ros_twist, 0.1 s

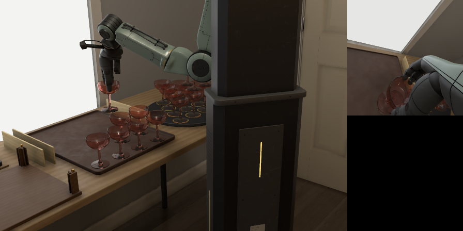R 412 368 1036, 0 1 -100, 100 -4 0, 76, tips 20 8 149, 31 103 150, 8 102 150, -13 51 68. Camera -1223 453 1509, 92 -19 -35, -21 -98 -3

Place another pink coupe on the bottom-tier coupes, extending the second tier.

twist: {linear: {x: 0.151, y: -0.175, z: 0.021}, angular: {x: 0.03, y: 0.02, z: 0.10}}
gripper: {position: 0.061}
thumb: {thumb_x: 0.000, thumb_y: 0.000, thumb_z: 0.000}
index: {index_x: 0.000, index_y: 0.000, index_z: 0.000}
middle: {middle_x: 0.000, middle_y: 0.000, middle_z: 0.000}
ring: {ring_x: 0.000, ring_y: 0.000, ring_z: 0.000}
